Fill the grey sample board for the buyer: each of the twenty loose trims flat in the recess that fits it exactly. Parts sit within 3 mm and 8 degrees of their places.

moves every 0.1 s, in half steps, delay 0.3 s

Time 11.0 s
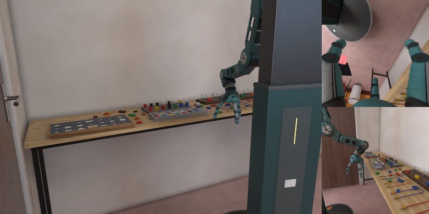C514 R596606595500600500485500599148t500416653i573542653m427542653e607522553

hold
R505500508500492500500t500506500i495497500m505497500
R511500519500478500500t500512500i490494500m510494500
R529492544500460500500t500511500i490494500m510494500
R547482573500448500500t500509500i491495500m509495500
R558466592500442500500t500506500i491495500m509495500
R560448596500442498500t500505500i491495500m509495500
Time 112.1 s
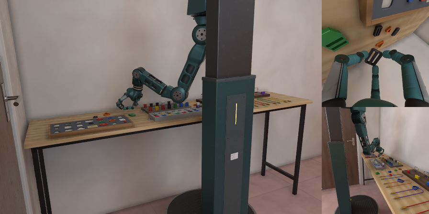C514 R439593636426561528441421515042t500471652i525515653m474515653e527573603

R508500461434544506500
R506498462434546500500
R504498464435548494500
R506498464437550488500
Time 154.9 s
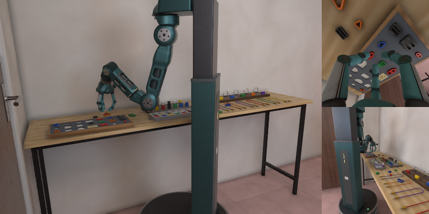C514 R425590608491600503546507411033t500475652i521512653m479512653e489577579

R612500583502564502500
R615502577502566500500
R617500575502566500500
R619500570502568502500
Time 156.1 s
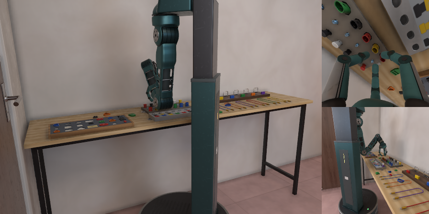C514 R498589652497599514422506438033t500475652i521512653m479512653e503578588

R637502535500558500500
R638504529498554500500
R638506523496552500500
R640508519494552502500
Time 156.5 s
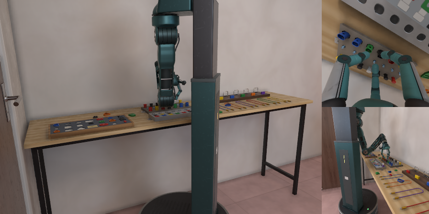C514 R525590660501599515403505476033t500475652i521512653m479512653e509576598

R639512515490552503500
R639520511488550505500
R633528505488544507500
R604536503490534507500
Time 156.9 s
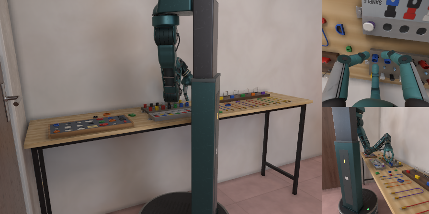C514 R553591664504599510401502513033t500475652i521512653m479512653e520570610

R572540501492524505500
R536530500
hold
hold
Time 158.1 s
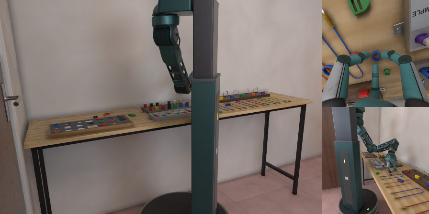C514 R580606665500600500409500542033t500475652i521512653m479512653e532564616

hold
Rt500505500i496498500m504498500
hold
Rt500505500m504498500
Rt500505500i496498500m504497500
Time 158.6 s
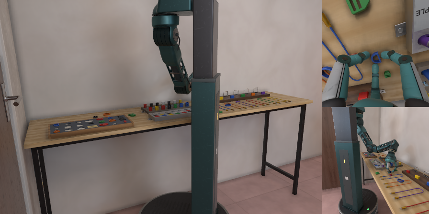C514 R580607665500600500409500542032t500476652i521512652m479512652e532564616

Rt500505500i496498500m504498500
Rt500501500i498499500m501500500
Rt500501499i498499499m502499499
hold
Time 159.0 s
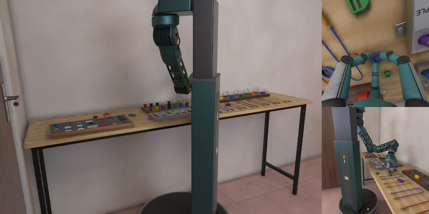C514 R580607665500600500409500542023t500481653i518510653m483510653e532564616

R500502500
R500496498
R498480500
R498456504504502496500
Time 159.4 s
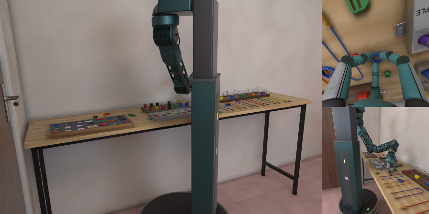C514 R580607665500600500409500542023t500481653i518510653m483510653e532564616

R483438513517510489500
R459432523537522480500
R438440530552532475500
R422450537563534478500
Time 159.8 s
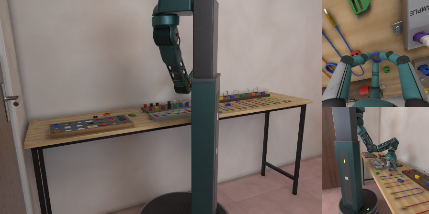C514 R579599666504600505411501545023t500481653i518510653m483510653e531564617

R410462538569532487500
R400468537570528499500
R388474531569522512500
R377480526561516520500
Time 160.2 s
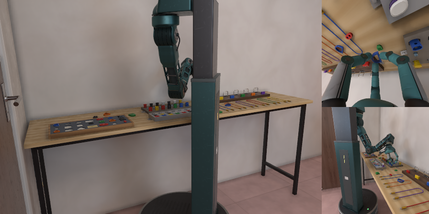C514 R564588675523587543423490563023t500481653i518510653m483510653e519571608

R371486520554510529500
R369490515544504535500
R368492507537498540500
R368494501529492542500
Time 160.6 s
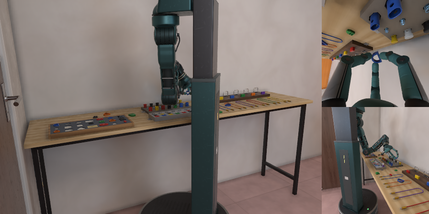C514 R540583681522564574435454560023t500481653i518510653m483510653e510576596

R367496495521490543500
R367498491515488545500
R369498484509486546500
R370498478505484544500
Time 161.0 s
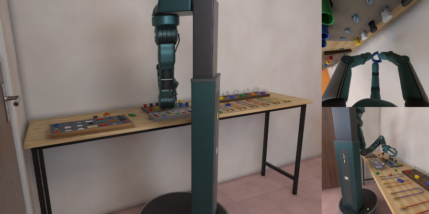C514 R512581682504550587451426545023t500481653i518510653m483510653e506578587

R372500472499482542500
R372500468495480542500
R373500462491480541500
R375500454486482539500
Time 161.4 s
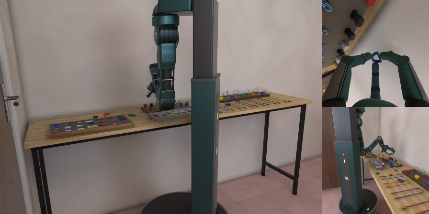C514 R484580677482544588472412538023t500481653i518510653m483510653e505579582

R378502448480482537500
R380502444476480536500
R382502440472482534500
R386502435470484530500
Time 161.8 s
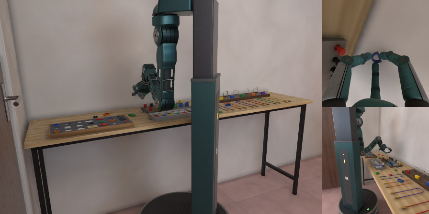C514 R458580668460544580492411544023t500481653i518510653m483510653e504579581

R387502429464486526500
R391504423460486525500
R395504419455488519500
R400506414453492513500
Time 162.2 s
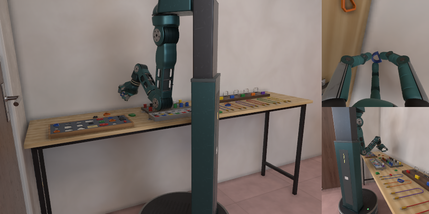C514 R434581653442549566505422562023t500481653i518510653m483510653e500578584

R404508410446498505500
R408512404442502498500
R413514399439508486500
R421516397438514476500
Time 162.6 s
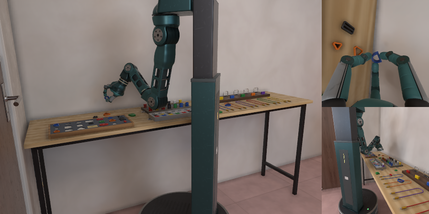C514 R413582635435561545509447585023t500481653i518510653m483510653e492576588

R427518398440522466500
R433520400445528455500
R440520406453534449500
R446520411462540446500
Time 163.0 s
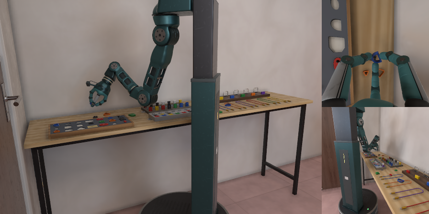C514 R398587613450584520514485598023t500481653i518510653m483510653e477571591

R457522425475540452500
R468526442485532459500
R482522465492522472500
R493510486
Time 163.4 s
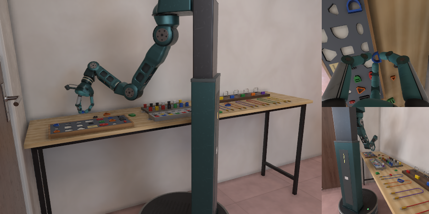C514 R387591594487599503538502593023t500481653i518510653m483510653e459562590

R500502498
hold
R500500500500500500500
hold
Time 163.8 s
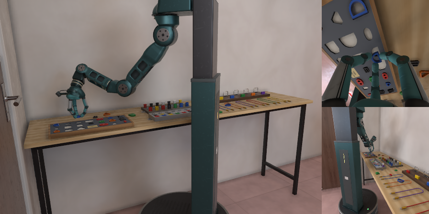C514 R385594589500600500547500588023t500481653i518510653m483510653e454559588

hold
R500516500
R500530500500502500500
R502534500
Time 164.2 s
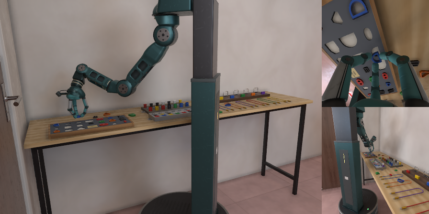C514 R385595589500600500547500588023t500481653i518510653m483510653e454558588

R500524500
R500516500
R500508500
R500504500
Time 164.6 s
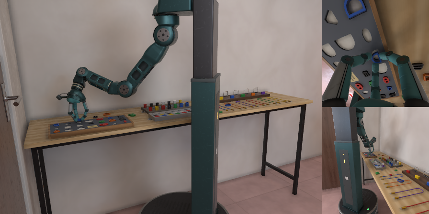C514 R385600589500600500547500588023t500481653i518510653m483510653e455560588

hold
hold
Rt500501500i499499500
Rt500501500i499500500m501500500
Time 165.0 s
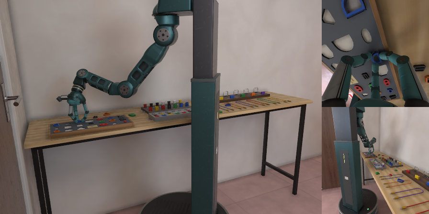C514 R385601589500600500547500588023t500481653i518510653m483510653e455560588

Rt500499500i501500500m499501500
Rt500498500i502501500m498501500
Rt500497500i502501500m497502500
Rt500497500i503501500
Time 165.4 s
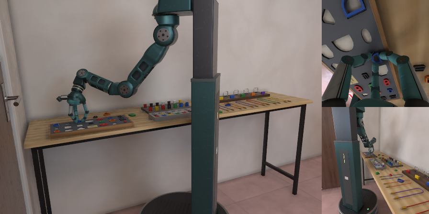C514 R385601589500600500547500588024t500481653i518511653m483510653e455560588

hold
hold
R504490506500502500500
R511470513500506500500
R528462536498516500500t500499500i499500500
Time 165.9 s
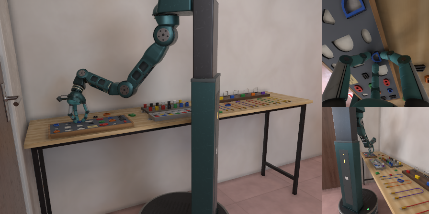C514 R385601589500600500547500588030t500477653i521512653m480511653e455560588

R554470567498530500500
R574484591500540500500
R583494601500546500500
R583500601500548498500
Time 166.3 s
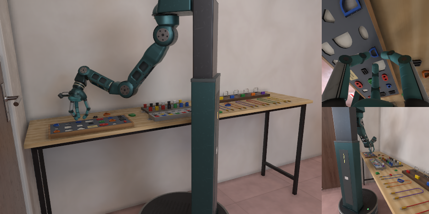C514 R389596594500600500554500584031t500477653i521512653m480512653e459562591

R581506601500548498500
R568516588502542498500
R550530565502532500500
R530532536502520500500
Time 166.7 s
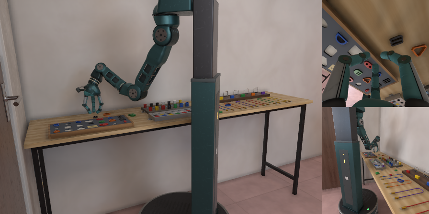C514 R406595615500600499579501562031t500476653i521512653m480512653e472568597

R513518515
hold
hold
hold
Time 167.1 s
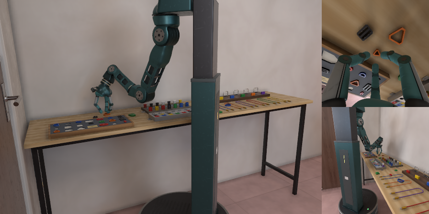C514 R416600627499600500590501545031t500476653i521512653m480512653e478570597

hold
R500518500
R500536500
R500540498
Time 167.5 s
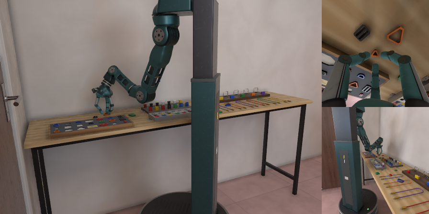C514 R416600627500600500589500545031t500476653i521512653m480512653e478570597

R500528500
R500514500
hold
hold
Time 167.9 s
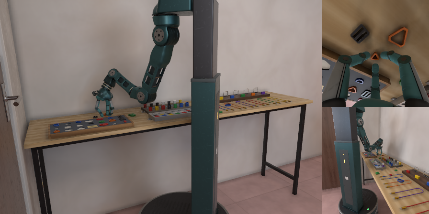C514 R416606627500600500589500545031t500476653i521512653m480512653e480571596

Rt500506500i495497500m504497500
hold
Rt500506500
Rt500506500i495497500m505497500
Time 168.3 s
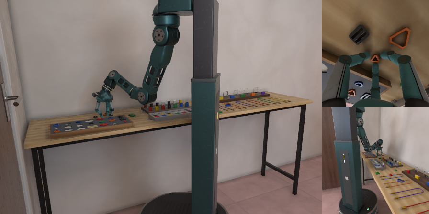C514 R416607627500600500589500545029t500477653i520511653m480511653e480572596

Rt500506500i495497500
Rt500506500i495497500m504497500
Rt500502499i498499499m502499499
Ri497499498
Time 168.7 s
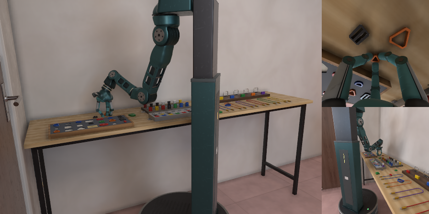C514 R416607627499600500589500545016t500485653i514508653m485509653e480572596

R500502500m502499498
R500496500
R498478496
R495452492500498500500
R476440473500490500500
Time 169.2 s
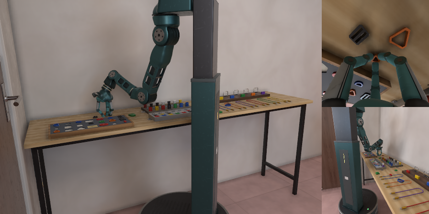C514 R416607627500600500589500545015t500485653i514508653m485508652e480571596

R448442441500480500500
R424458413500474498500
R413478397500470498500
R409494394498470500500
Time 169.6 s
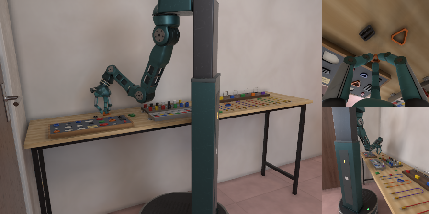C514 R411596621499600500586500551015t500485653i514508653m485508652e474569596

R409500392498470502500
R409500394498472502500
R409500394500474500500
R409500394500476500500
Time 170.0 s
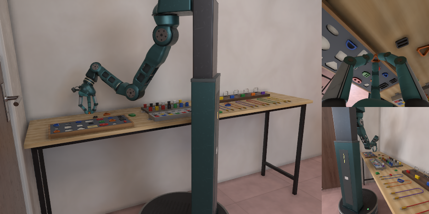C514 R392593599500600500573500568015t500485653i514508653m485508652e461563591

R409500394500478502500
R418502405498482502500
R433504424498486502500
R457506451498490502500
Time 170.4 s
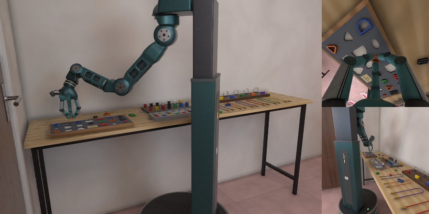C514 R373594577501600501560499580015t500485653i514508653m485508652e447553582

R481504479
hold
hold
hold
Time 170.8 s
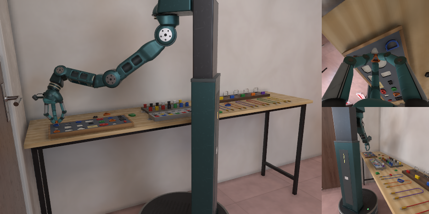C514 R364594566501600500554500584015t500485653i514508653m485508652e438544577

R498516500500504502500
R496532500500506500500
R498534500
R500522500500502500500
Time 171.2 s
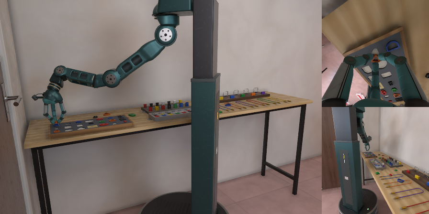C514 R363595566500600500555500584015t500485653i514508653m485508652e439544577

R500514500
R500510500
hold
hold
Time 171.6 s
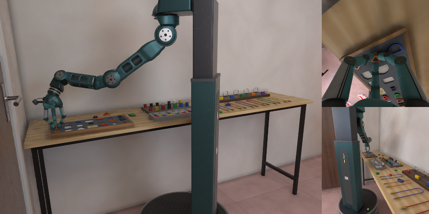C514 R363601566500600500557500582015t500485653i514508653m485508652e439545577

hold
R502500500
R502500498
hold
hold
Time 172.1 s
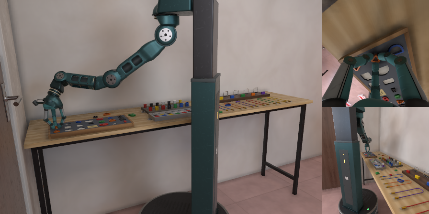C514 R363601566500600500557500582015t500485653i514508653m485508652e439545577

hold
Ri499500500m501499500
Rt500499500m501500500
Ri501501500m499501500
Rt500498500i502501500m498501500
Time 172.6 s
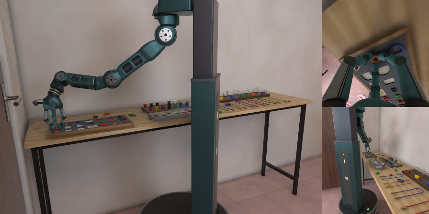C514 R363601566500600500557500582015t500485653i514508653m485508652e439545577

Rt500498500i503501500m498501500
Rt500497500i503502500m497502500
Rt500493500i506503500m495503500
Rm497502500
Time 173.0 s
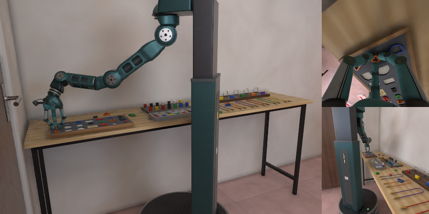C514 R363601566500600500557500582018t500484653i515509653m484509653e439545577

Ri503502500
hold
R502488502500498502500
R505468508500496506500
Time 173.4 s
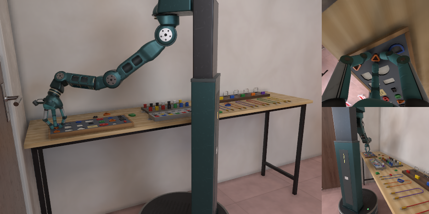C514 R363601566500600500557500582029t500477653i520512653m480512653e439545577

R518454523501486516500
R539454546504470528500
R563462570508456538500
R578470589517450547500
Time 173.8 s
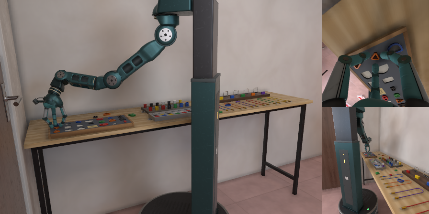C514 R364597567497600500555502584030t500476653i520512653m480512653e442548578

R585478599525448548500
R587482605535452548500
R585484607543458543500
R583488609549466539500
